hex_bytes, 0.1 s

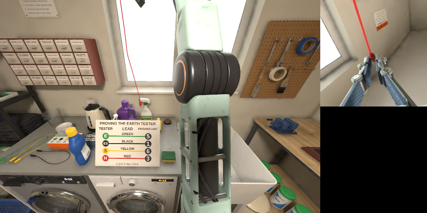R -174 -232 632, -77 -17 62, -62 0 -78, 11. Base. Camera 1603, 0 49 87, 100 0 0

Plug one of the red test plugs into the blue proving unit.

800800800800800800FF78008A87E2
